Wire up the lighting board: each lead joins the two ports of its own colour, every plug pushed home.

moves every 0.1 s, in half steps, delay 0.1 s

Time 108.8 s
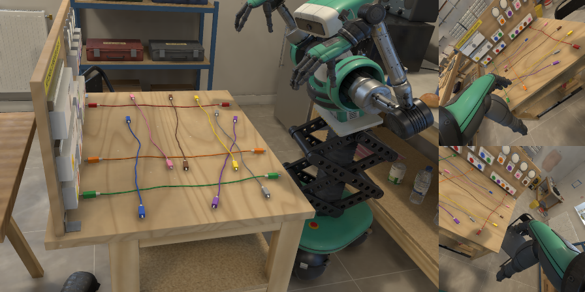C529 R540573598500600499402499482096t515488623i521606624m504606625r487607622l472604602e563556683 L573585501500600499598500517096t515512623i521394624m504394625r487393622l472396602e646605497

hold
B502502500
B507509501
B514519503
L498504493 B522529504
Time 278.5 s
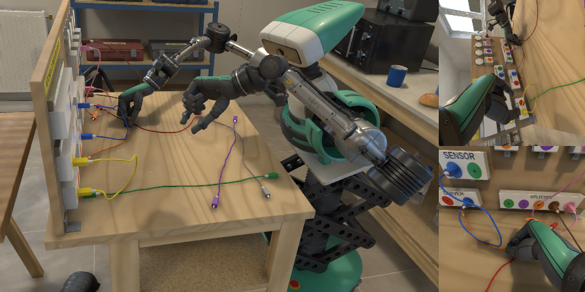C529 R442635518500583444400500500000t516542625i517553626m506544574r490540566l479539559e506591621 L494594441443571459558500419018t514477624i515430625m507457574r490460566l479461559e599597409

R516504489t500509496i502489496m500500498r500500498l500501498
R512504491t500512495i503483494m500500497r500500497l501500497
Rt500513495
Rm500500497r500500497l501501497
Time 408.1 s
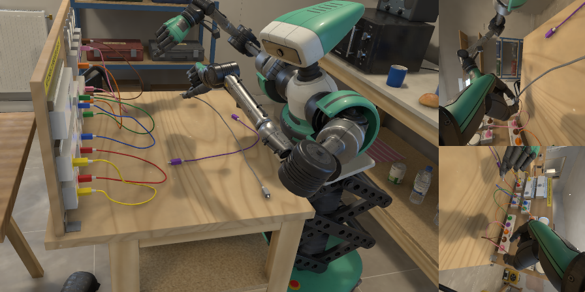C529 R459594571430571508490500401018t515524624i516570626m506543574r490540566l479539560e534598652 L485607519432568527478516404002t515466624i516444625m506455564r490458556l478459551e556604421

L443422426511484499500
L446422426511484499500
L446424426510484500500
L446424426510482500500e499476504
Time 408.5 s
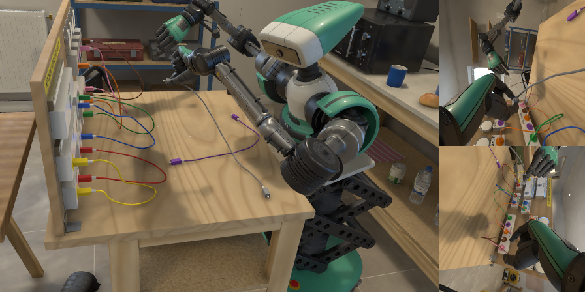C529 R459593571430571508490500401018t515524624i516570626m506543574r490540566l479539560e533598652 L474591504430567526488524404002t515466624i516444625m506455564r490458556l478459551e557602420

L446422426510482500500
L446422426510484500500
L445424427510484500500
L445424424512482501500
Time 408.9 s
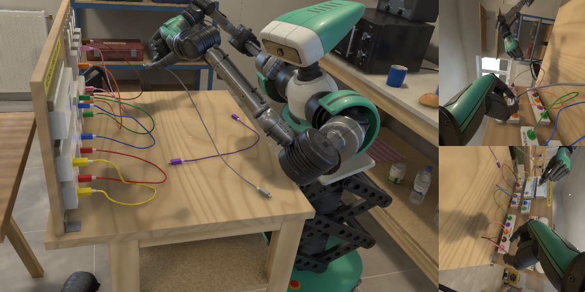C529 R459593571430571508490500401018t515524624i516570626m506543574r490540566l479539560e534598652 L464576488428565523499532405002t515466624i516444625m506455564r490458556l478459551e556598422

L446424426510482503500
L449430428510484503500e484464523
L456448433510486503500
L462476438509486502500
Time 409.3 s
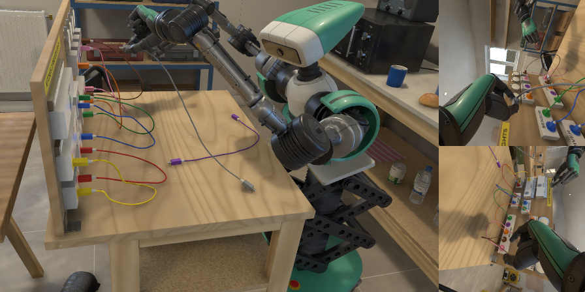C529 R458593571430571508490500401018t515524624i516570626m506543574r490540566l479539560e534598652 L453561473425563520509539408002t515466624i516444625m506455564r490458556l478459551e551592426

L472514445506488502500
L481548453506490502500
L490580457506492502500
L495602464506492502500
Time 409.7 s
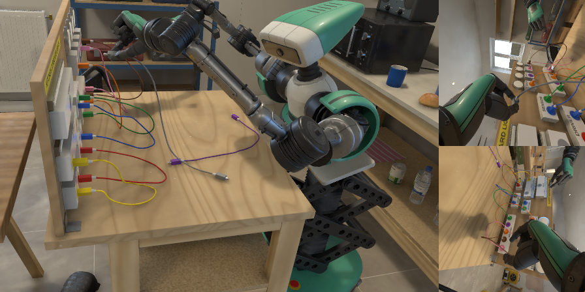C529 R458593571430571508490500401018t515524624i516570626m506543574r490540566l479539560e534598652 L448566463423561517515544411002t515466624i516444625m506455564r490458556l478459551e551593426

L497612465503494502500e539564462
L497612468503494502500e540556468
L493602469504494501500e530548478
L482592474504494501500e516544489
